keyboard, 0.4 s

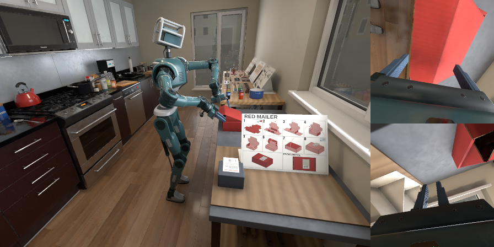R 238 490 1105, 78 63 -7, 20 -14 97, 20. L 269 498 1328, 31 95 -5, 93 -32 -17, 110. Base. Camera 648, -2 42 91, 100 6 0

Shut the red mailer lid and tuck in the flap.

L> d11 r2 s2 k1 l5
